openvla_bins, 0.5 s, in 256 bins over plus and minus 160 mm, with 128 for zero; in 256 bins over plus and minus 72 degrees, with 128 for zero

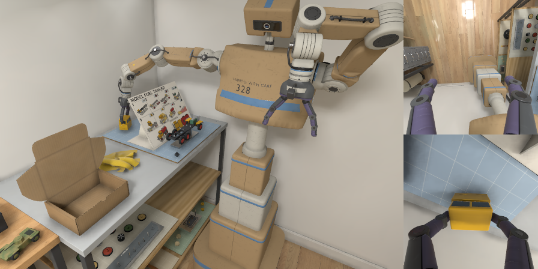R -477 -97 1487, -19 86 47, -6 46 -88, 68, tips 0 -43 146, 0 41 146. L 271 -26 747, -3 89 46, -87 -25 43, 126, tips 0 75 146, 0 -74 147. Base. Camera 690, 3 -89 -46

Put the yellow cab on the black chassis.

131 62 94 128 128 128 107 128 128 128 128 128 128 128 128 128 128 128 128 255 128 128 128 128 128 128 128 128 128
